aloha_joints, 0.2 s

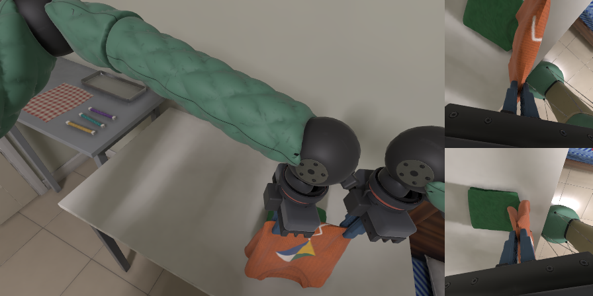R joints 125 66 -112 129 -74 89 130, 575 -316 303, 0 0 -100, -94 -34 0, 7. L joints 110 12 -93 114 108 -84 31, 527 -184 302, 0 0 -100, -94 -34 0, 8. Torso joints 589. Base. Camera 287 -124 711, 67 20 -71, 36 -93 9
[1.916, 0.204, -1.615, 1.991, 1.884, -1.460, 0.535, 0.07, 2.185, 1.158, -1.962, 2.247, -1.284, 1.560, 2.265, 0.06, 0.589, 0.000, 0.000, 0.000]

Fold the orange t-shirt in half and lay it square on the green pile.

[1.900, 0.186, -1.608, 1.984, 1.871, -1.467, 0.444, 0.04, 2.194, 1.207, -1.969, 2.285, -1.297, 1.577, 2.374, 0.07, 0.589, 0.000, 0.000, 0.000]
